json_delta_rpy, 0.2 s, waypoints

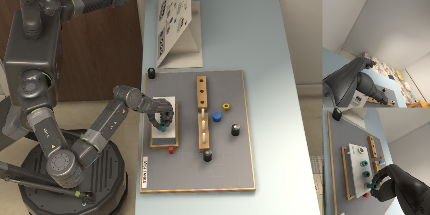R 488 -266 124, 16 -25 -96, 77 63 -4, 15, tips 14 29 124, 24 59 125, 7 58 125, -10 43 56, -22 42 51. L 573 214 415, 20 -95 -24, -97 -22 5, 96, tips 15 12 123, 21 -106 124, 4 -106 125, -13 -107 122, -28 -104 102. Base. Camera 558 -1422 1637, -4 63 -77, 100 -2 -7

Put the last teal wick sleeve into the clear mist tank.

{"right": {"position": {"x": -0.4, "y": -0.3, "z": -16.2}, "grip": 0.00, "thumb": {"thumb_x": 1.0, "thumb_y": 8.4, "thumb_z": -2.1}, "index": {"index_x": -1.0, "index_y": -5.0, "index_z": -1.7}, "middle": {"middle_x": -0.2, "middle_y": -3.2, "middle_z": -1.4}, "ring": {"ring_x": -0.5, "ring_y": -0.4, "ring_z": 0.4}, "little": {"little_x": 0.7, "little_y": -0.8, "little_z": 0.7}}, "left": {"position": {"x": 0.1, "y": 0.2, "z": 0.0}}}
